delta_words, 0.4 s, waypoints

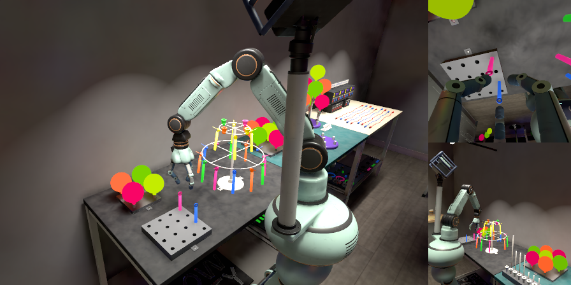R -100 632 978, 8 99 -12, 100 -8 3, 56, tips 0 -25 147, 21 12 147, -52 30 147. Base. Camera 1579, 2 42 91, 100 -4 0

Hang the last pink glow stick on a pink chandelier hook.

R left 13 down 57 near 24 ccw 2 open 1t500500501i500500500m500500500 B500500500
